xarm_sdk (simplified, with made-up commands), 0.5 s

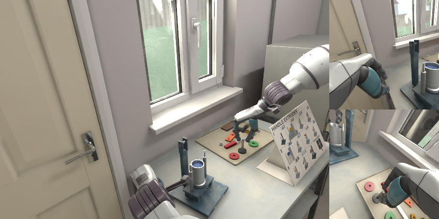R 565 -587 81, 3 7 -100, 100 -10 2, 7, tips 21 38 153, 24 78 155, 9 54 93. L 834 -164 116, 0 -48 -88, -79 54 -30, 20, tips 22 -38 153, 30 -78 154, 6 -78 155. Base. Camera 575 329 663, 34 -84 -42, -94 -33 -9
right.set_servo_cartesian([564.5, -587.2, 81.0, 178.9, -4.2, 84.5])
right.set_gripper_position(52)
right.move_thumb(21.4, 38.4, 153.3)
right.move_index(23.6, 77.8, 155.1)
right.move_middle(8.7, 54.4, 92.9)
left.set_servo_cartesian([833.5, -164.2, 115.8, -161.4, -22.2, -131.7])
left.set_gripper_position(140)
left.move_thumb(21.5, -37.9, 153.3)
left.move_index(29.7, -77.6, 154.2)
left.move_middle(5.8, -78.1, 154.7)
base.move(0.0, 0.0, 0.0)

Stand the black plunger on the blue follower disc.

right.set_servo_cartesian([564.8, -587.6, 70.9, 178.8, -4.0, 84.5])
right.set_gripper_position(46)
right.move_thumb(21.3, 39.5, 153.3)
right.move_index(23.6, 76.2, 155.1)
right.move_middle(8.0, 54.3, 93.1)
left.set_servo_cartesian([833.4, -164.1, 116.1, -161.3, -22.2, -131.7])
left.move_thumb(21.6, -37.7, 152.7)
left.move_index(29.7, -78.4, 154.5)
left.move_middle(5.0, -78.5, 154.3)
base.move(0.0, -0.1, 0.0)
